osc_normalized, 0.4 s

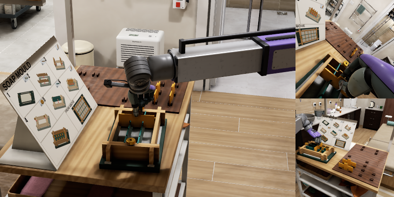R 752 1 109, -1 -5 -100, -20 -98 5, 0, tips 16 42 121, 21 57 121, 4 57 122, -8 31 78, -18 32 70. Base. Camera 880 1364 851, -11 -89 -45, -99 11 1

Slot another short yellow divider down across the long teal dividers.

[0.001, 0.001, -0.055, 0.000, 0.000, 0.000, 0.99, 0.000, 0.000, 0.000, 0.000, 0.000, 0.000, 0.000, 0.000, 0.000, 0.000, 0.000, 0.000, 0.000, 0.000, 0.000, 0.000, 0.000, 0.000]
